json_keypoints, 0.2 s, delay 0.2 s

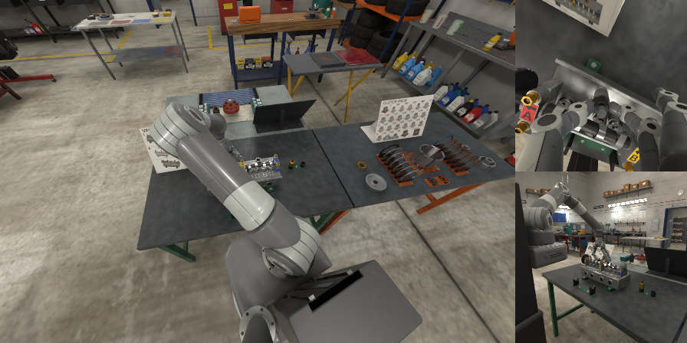R 648 21 169, 1 0 -100, 17 -99 0, 20, tips 0 -23 175, 30 95 176, 0 21 177, -30 95 176. Base. Head -26 55. Camera 2 125 960, 52 -26 -82, -44 -90 0
{"arm": {"points": [646.9, 21.0, 289.0, 644.6, 40.9, 169.0, 651.4, 1.1, 169.1], "thumb": [0.0, -22.6, 174.7], "index": [30.3, 95.0, 176.1], "middle": [0.0, 21.2, 176.6], "ring": [-30.3, 94.7, 176.4]}, "base": [0.0, 0.0, 0.000], "head": [-0.459, 0.957]}

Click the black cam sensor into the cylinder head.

{"arm": {"points": [647.7, 21.3, 291.3, 645.8, 34.0, 171.3, 650.2, 8.4, 171.3], "thumb": [0.0, -1.5, 166.2], "index": [30.3, 94.7, 176.2], "middle": [0.0, -11.9, 161.9], "ring": [-30.3, 94.7, 176.5]}, "base": [0.1, -0.1, 0.000], "head": [-0.457, 0.958]}
